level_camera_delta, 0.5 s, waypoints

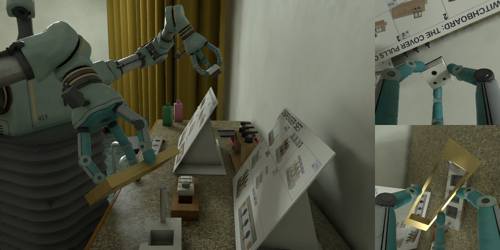R -88 184 428, 55 77 -33, -69 64 34, 65, tips 0 -39 147, 32 27 149, -32 27 149. L 96 64 1140, 61 79 2, -11 5 99, 47, tips 0 27 145, 29 -16 146, -29 -16 146. Base. Camera 430, 0 25 97, 100 -1 0

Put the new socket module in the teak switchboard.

R500500500500500500484t500530490i492483497m508483497 L495501483507512499486t500493497i480505493m520505493 B500499500
